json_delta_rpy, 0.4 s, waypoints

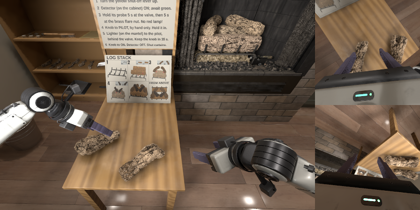R 469 -142 600, 57 23 -79, -49 87 -10, 80. L 527 288 592, 35 -32 -88, -37 -91 18, 93. Base. Head 6 40. Camera 155 8 1067, 76 8 -64, 10 -100 0

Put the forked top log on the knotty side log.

{"right": {"position": {"x": 2.3, "y": 48.0, "z": -7.9}, "rotation": {"roll": -3.8, "pitch": 1.0, "yaw": 20.5}}, "left": {"position": {"x": 33.4, "y": 44.7, "z": -22.5}, "rotation": {"roll": -6.9, "pitch": 9.4, "yaw": -16.5}}, "base": {"forward": -0.1, "left": 0.0, "turn_left": 0.0}}
